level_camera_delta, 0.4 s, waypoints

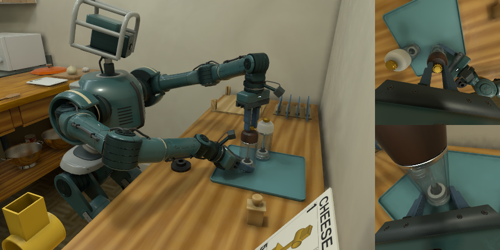R 207 505 835, 82 50 27, 32 0 -95, 58. L 213 354 837, 0 100 0, -81 0 -59, 24. Base. Camera 528, 0 39 92, 100 0 0

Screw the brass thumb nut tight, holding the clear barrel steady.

R500500500500500500491 L500502500500500500515 B500500500
